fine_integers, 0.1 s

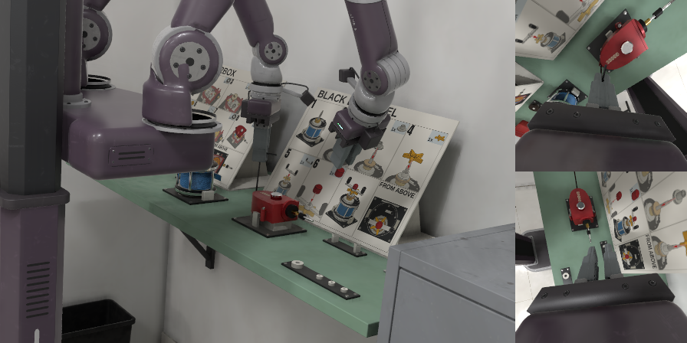R 406 -210 190, 21 57 -79, 97 -6 22, 16. L 394 27 140, -1 0 -100, -78 -62 1, 2. Base. Camera -615 -1272 511, 59 77 -24, 80 -59 8
40612,-20998,19023,-19384,-19507,-8477,1612,39382,2715,14001,28252,-13577,-101,246,0,0,0

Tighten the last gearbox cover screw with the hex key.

40606,-20978,19033,-19385,-19507,-8476,1612,39390,2734,13947,28139,-13844,-136,0,-7,3,1
